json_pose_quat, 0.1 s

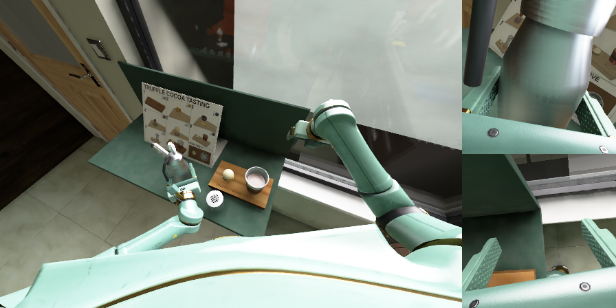R 436 -314 221, 43 -17 -89, -38 -92 -1, 96. L 426 168 105, 96 25 -9, 26 -97 1, 80. Base. Head -6 55. Camera 97 -8 661, 57 -6 -82, -10 -99 0
{"right": {"position": [0.436, -0.314, 0.221], "rotation": [0.042, 0.952, -0.190, 0.234], "gripper": 0.096}, "left": {"position": [0.426, 0.168, 0.105], "rotation": [0.082, -0.732, -0.099, -0.669], "gripper": 0.080}, "base": [0.000, 0.000, 0.000], "head": [-0.105, 0.961]}

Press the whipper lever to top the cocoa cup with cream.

{"right": {"position": [0.437, -0.314, 0.221], "gripper": 0.110}, "left": {"position": [0.426, 0.165, 0.130], "rotation": [0.082, -0.731, -0.099, -0.670], "gripper": 0.062}}
